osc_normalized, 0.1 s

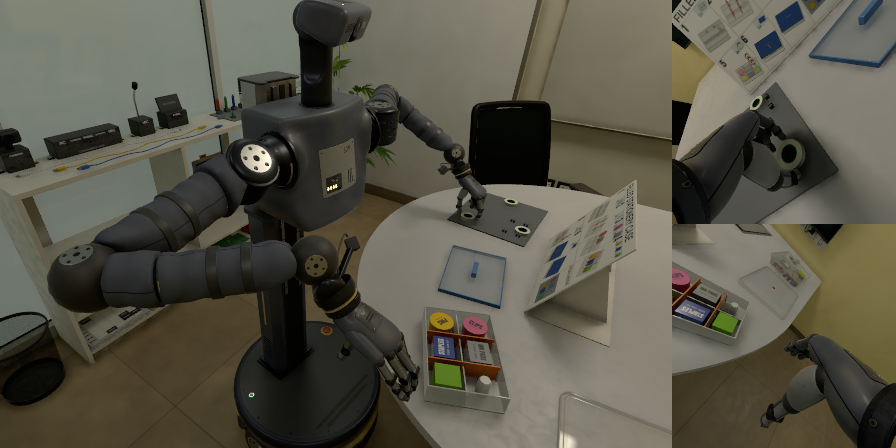R 440 -280 175, 0 0 -100, 97 26 0, 96, tips 15 -12 123, 21 106 124, 4 106 125, -13 107 122, -28 104 102. L 248 589 27, 0 0 -100, -100 5 0, 34, tips 15 -13 124, 15 -80 126, 6 -44 74, -10 -40 66, -21 -39 59. Base. Camera 653 -647 705, -55 66 -52, 76 65 2

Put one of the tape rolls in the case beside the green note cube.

[0.000, 0.000, 0.000, 0.000, 0.000, 0.000, -1.00, 0.000, 0.000, 0.000, 0.000, 0.000, 0.000, 0.000, 0.000, 0.000, 0.000, 0.000, 0.000, 0.000, 0.000, 0.000, 0.001, 0.001, -0.005, 0.000, 0.000, 0.000, 0.41, 0.000, -0.012, 0.000, 0.000, 0.020, 0.000, 0.000, 0.000, 0.000, 0.000, 0.000, 0.000, 0.000, 0.000, 0.000, 0.000, 0.000, 0.000]
